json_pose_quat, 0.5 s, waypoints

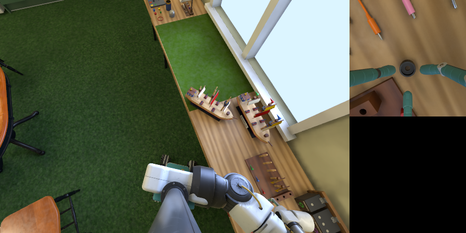R -35 -595 57, 0 0 -100, 47 88 0, 45, tips 0 -28 199, 25 14 200, -25 14 200. Base. Camera 25 0 1192, 36 8 -93, 21 -98 -1
{"arm": {"position": [-0.035, -0.595, 0.057], "rotation": [0.002, -0.242, -0.970, -0.002], "gripper": 0.045, "thumb": [0.000, -0.028, 0.199], "index": [0.025, 0.014, 0.200], "middle": [-0.025, 0.014, 0.200]}, "base": [0.000, 0.000, 0.000]}

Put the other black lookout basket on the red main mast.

{"arm": {"position": [-0.037, -0.596, 0.014], "rotation": [0.003, -0.238, -0.971, 0.000], "index": [0.025, 0.014, 0.199]}}
